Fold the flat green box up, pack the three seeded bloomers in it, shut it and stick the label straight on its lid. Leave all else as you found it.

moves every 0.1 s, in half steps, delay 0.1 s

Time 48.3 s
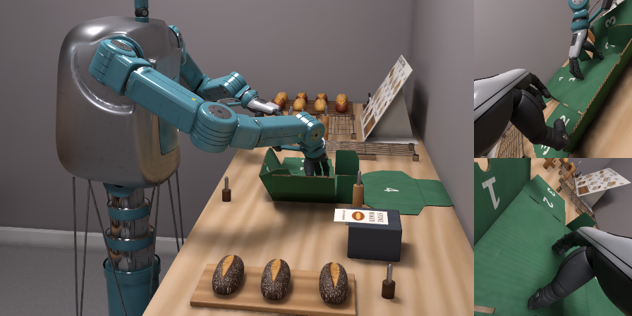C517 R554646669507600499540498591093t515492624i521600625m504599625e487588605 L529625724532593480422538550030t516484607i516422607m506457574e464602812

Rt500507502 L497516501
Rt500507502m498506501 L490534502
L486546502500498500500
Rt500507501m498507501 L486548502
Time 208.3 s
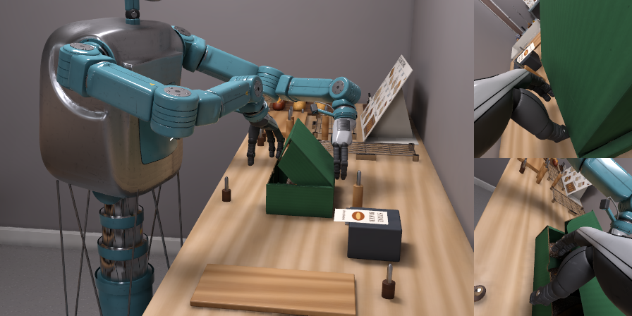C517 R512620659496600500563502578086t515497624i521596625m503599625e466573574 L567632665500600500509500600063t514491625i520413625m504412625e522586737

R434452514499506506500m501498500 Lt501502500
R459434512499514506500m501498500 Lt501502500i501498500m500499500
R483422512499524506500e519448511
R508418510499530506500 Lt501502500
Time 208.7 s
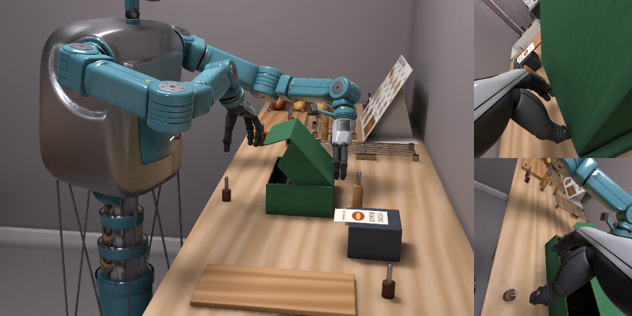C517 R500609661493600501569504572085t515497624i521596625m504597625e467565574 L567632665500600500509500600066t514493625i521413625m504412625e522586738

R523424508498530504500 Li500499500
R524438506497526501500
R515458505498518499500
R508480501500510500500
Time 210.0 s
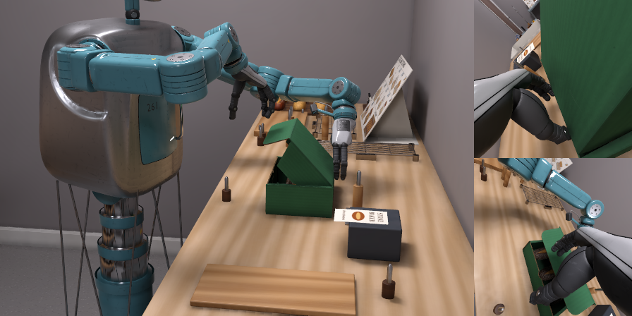C517 R510593663496600502589503545084t515497624i521596625m504597625e472556580 L567632665500600500509500600067t514494625i521412625m504411625e522586738

R562510504500536485500
R562510504501538483500
R561512501500538485500
R562510504500536485500e518500537
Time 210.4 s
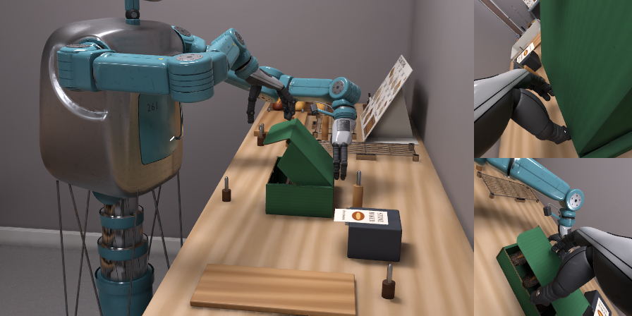C517 R524595664507600502598493519084t515497624i521596625m504597625e476557587 L567632665500600500509500600067t514494625i521412625m504411625e522586738

R554520502500530487500
R543532502500522489500
R522540501500512496500
R499538502
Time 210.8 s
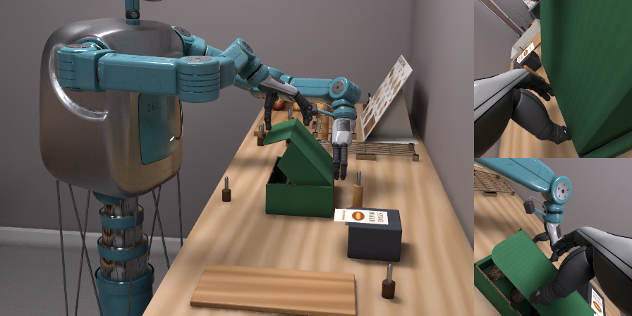C517 R533602664514599500599486502085t515497624i521596625m504597625e479560593 L567632665500600500509500600067t514494625i521412625m504411625e522586738

R488534501499500502500
R484534501
R486534502501500498500
R484534501501500494500
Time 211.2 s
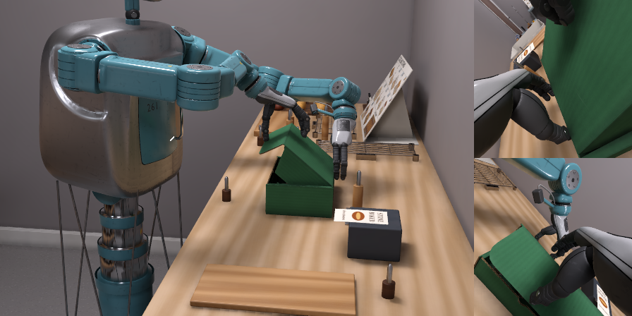C517 R530609665514599500599486502085t515497624i521596625m504597625e478564593 L567632665500600500509500600068t515494625i521412625m504411625e522586738

R484534501500500487500e494520493
R484536501499500478500e494522495
R488532501500500476500
R498526499501500478500
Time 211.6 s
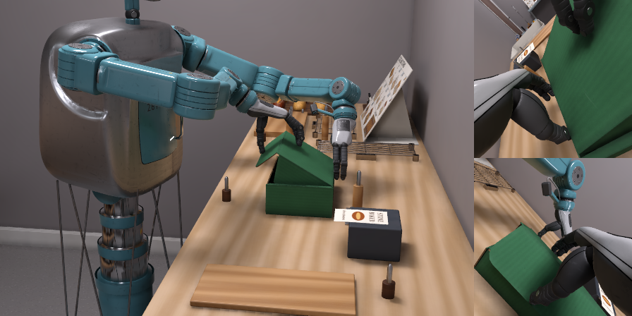C517 R527616665527596500596473502085t515497624i521596625m504597625e477569592 L567632665500600500509500600068t515494625i521412625m504411625e522586737

R514510498501500492500
R528494495500500509500t499500500
R536488494499500517500
R537494495501500518500
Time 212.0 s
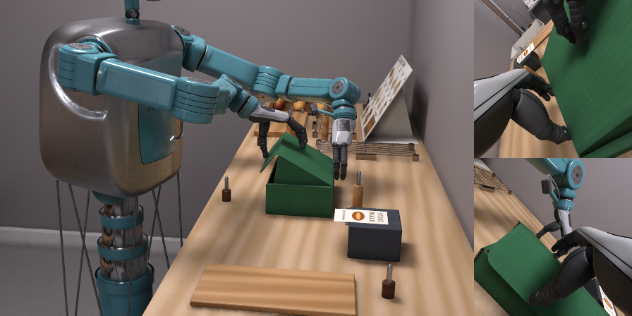C517 R532616664525597500597475502087t515495624i521596625m504597625e477569593 L567632665500600500509500600068t515494624i521412625m504411625e522586737

R537506495500500513500t499502500
R534516493500500511500t499503501
R520522496500500504500t499505501e502502505
R503524499500500496500
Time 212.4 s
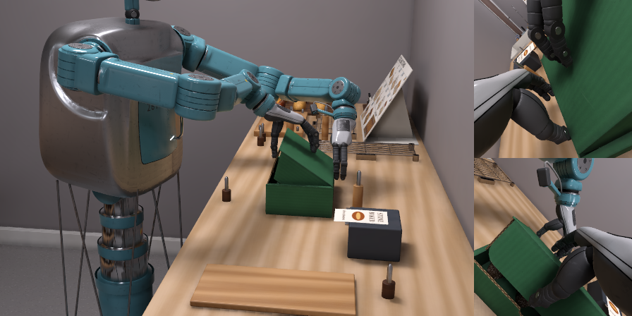C517 R538619663517599500599483502088t515494624i521596625m504597625e478569595 L567632665500600500509500600068t515494624i521412625m504411625e522586737

R493524501500500491500t499506501
R488522501
R490518502501500503500t500505501
R493516501500500511500
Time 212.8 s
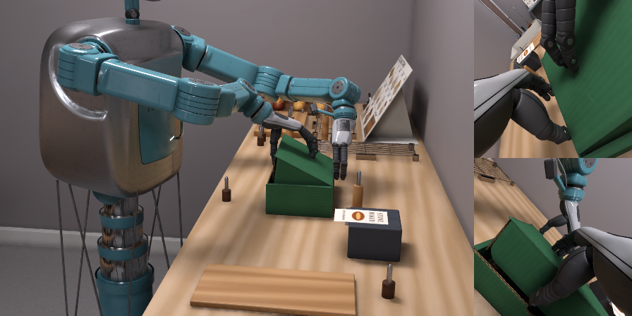C517 R536623664520598500598480501087t515496624i521598625m504598625e478571594 L567632665500600500509500600068t515494624i521412625m504411625e522586737

R495514502500498515500t500505500
R495512502500500515500
R497508503500500511500m500498501
R497506501i500497501m500497501
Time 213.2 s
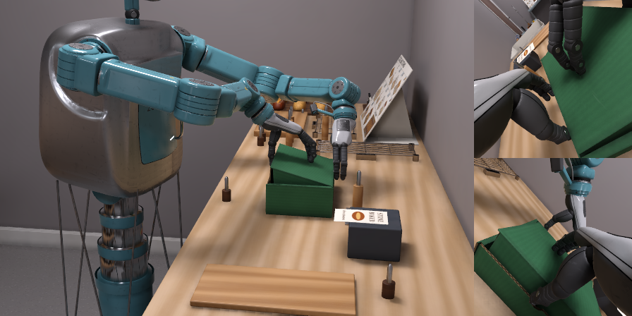C517 R535625664512599500599488502087t515496624i521598625m504599625e478571595 L567632665500600500509500600068t515494624i521412625m504411625e522586737

Rt499505501
Rm500496501
Ri501496500m500495501
R493498501499498506500
R484488501500496509500m501494501
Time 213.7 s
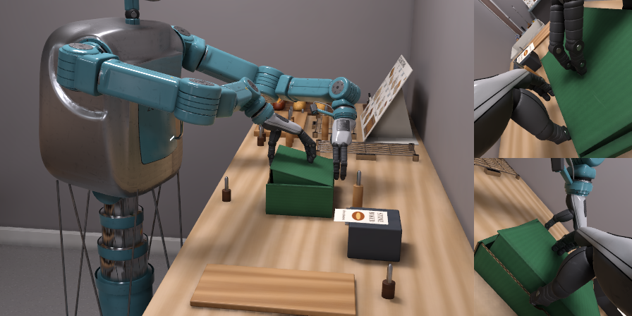C517 R535624664511599500599489502085t515498624i521597625m504599625e478571595 L567632665500600500509500600068t515494625i521412625m504411625e522586737

R471478500500494509500i500497501
R459474499500492509500t500499500i500499500e498476481
R452476498500490511500t501497500i499501500m500501500
R451482497500490511500t501496500i499502500m500503500
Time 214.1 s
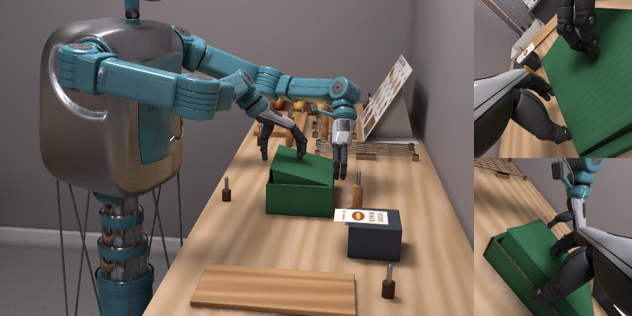C517 R526620664505600500600495508080t515499625i521595625m505594626e477567591 L567632665500600500509500600068t515494625i521412625m504411625e522586738

R452494498499492508500m499503499
R457508498499494506500i500501500
R470528498499496506500
R485544500
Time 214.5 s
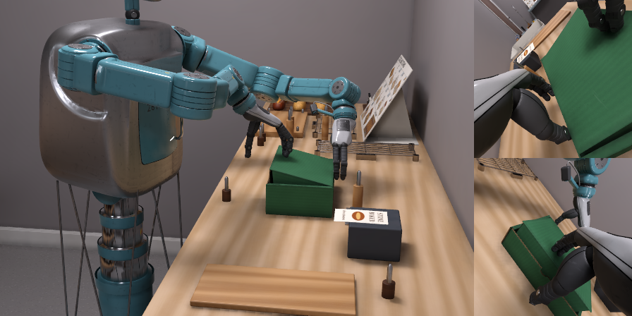C517 R518621663500600500599500512086t515497625i521597625m504598625e476568588 L567632665500600500509500600068t515494625i521412625m504411625e522586738

R495542502
R497530501500500500500m501499501
R500518500
R500512500m501498501
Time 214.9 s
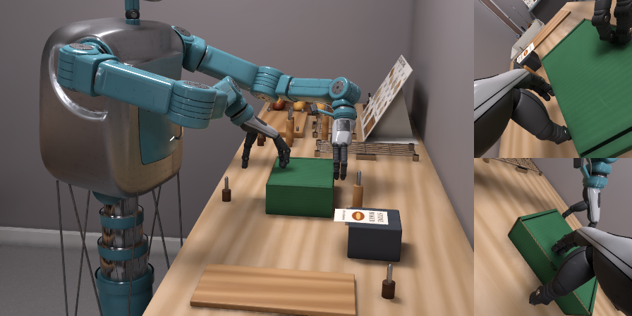C517 R517627663500600500599500513086t515497625i521597625m504598625e475572589 L567632665500600500509500600068t515494625i521412625m504411625e522586738

R500508500
hold
hold
R502476495500492500500t500502500i500496500m500496500e499476488 L504478502t500496500i500506500m500505500
R505446485501484498500t500508500i500491500m500490500e493456468 L507454503t501487500i500511500m500508500
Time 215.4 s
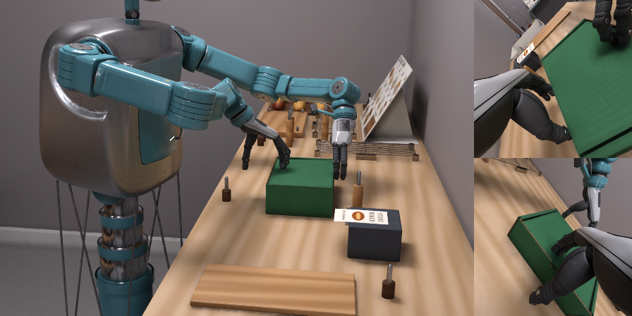C517 R517627663501600500599499513085t515497625i521597625m504597625e475571588 L567632665500600500509500600068t515494625i521412625m504412625e522586738

R509428456503472493500t500510500i500488500m500488500 L506432511500498500500t501477498i500517499m500510499
R511430428505464489500t500509499i500489500m500488500 L502426525498496499500t502471495i500520497m500512498
R513438403507456485500t500509499i500489500m500488500 L496430547492490499500t499503500i500501500m500502500
R514450392507452485500t500510500i500488500m500488500 L490446566487482500500t499507501i500499501m500504501
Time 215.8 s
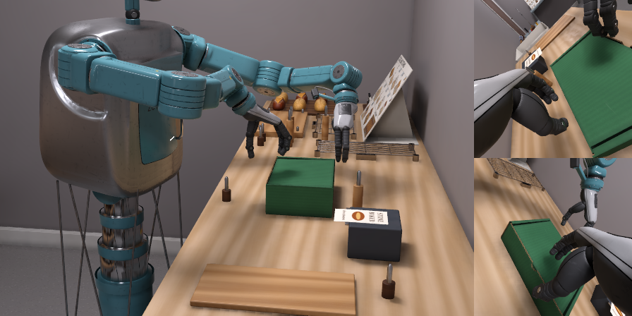C517 R519613652507600503593492535060t515508625i521583625m504582625e464562570 L568617668501600499507501600026t516469622i521432624m504424624e523581745

R514460397508454488500t500511500i500488500m500488500 L485462572486480502500t499504502i500500502m500508501
R517468404508458488500t500511500i500493500m500495500e425462442 L485470568487484500500t500495501i500506501m500511501
R523474410506476481500t500510500i500494500m500495500e436472458 L486474569487484499500t500496500m500505500
R527482411508510473500t500501500 L483472576487482500500t500495500i500505500m500505500
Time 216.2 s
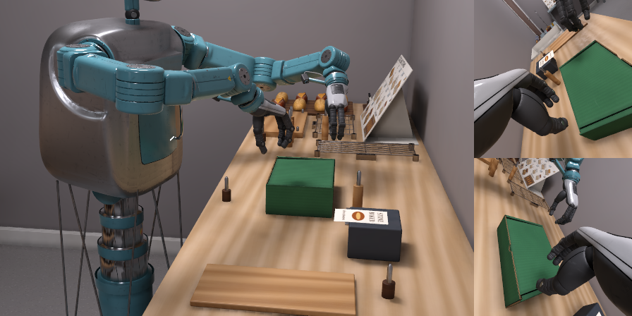C517 R523605631515598512577481561035t515520624i521571626m504571626e447555556 L565609683502599489494511599028t515475625i521432626m504432626e517582764

R525492421507530470500t500499500i500498500m500499500 L479470574488484501500t500493499i500506499m500503499
R514498454505524480500t500503500i500499500m500499500 L486482544t499500500i500502500m500501500
Rt500510499i500494499m500497499 Lt500499500i500502500m500501500
Rt500501500i500499500m500499500 Li500499500
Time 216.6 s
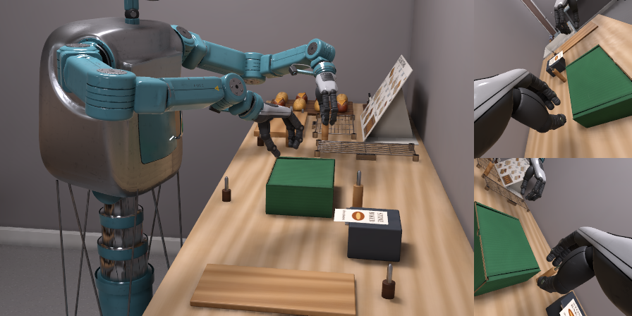C517 R528603618533593513580465549030t515523625i521567626m504568626e439560551 L562604694503598482485518597020t515471624i521437625m504435625e511580775

Rt500501500
hold
R507500485501508492500 L494496508504502500500
R525502445506530476500i500501500e464566492 L479486526513510501500
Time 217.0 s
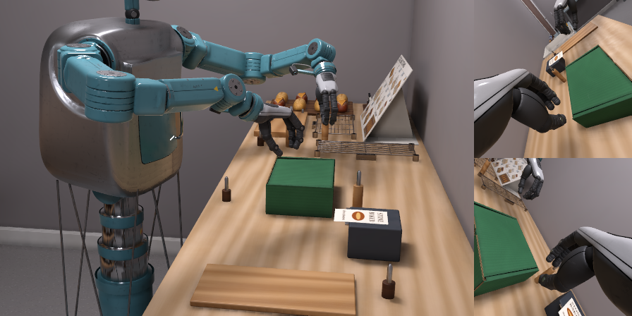C517 R528603617534593513580464548026t515526624i521566625m504567625e438561551 L562604695503599483485517597020t515471624i521436625m505436625e511579775

R539504410511548461500 L468476541521516503500
R543506401513552457500 L467478538522516501500
R542504412510548458500 L478486525517514501500
R539504423508546462500 L488494512512510503500
